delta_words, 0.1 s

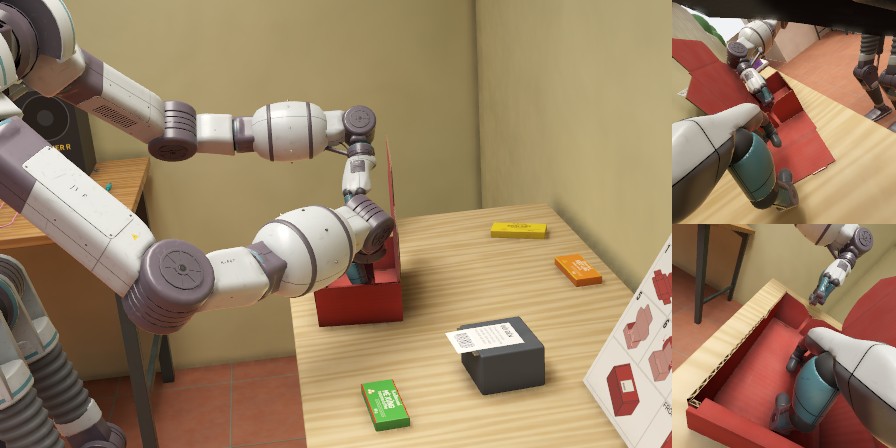R -14 822 1736, 1 100 2, 2 -2 100, 24, tips 24 27 133, 25 89 135, 8 54 93. L -15 776 2046, 0 99 -12, 1 12 99, 25, tips 24 -27 133, 25 -90 135, 9 -54 93. Base. Camera 823, -3 35 94, 100 8 0

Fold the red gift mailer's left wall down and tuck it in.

R left 1 down 16 near 2 tipnear 1 open 7t499497502i498508504m500500500 L right 3 down 36 away 4 tipaway 0 close 1t500500500i500501500m500500500 B500500500
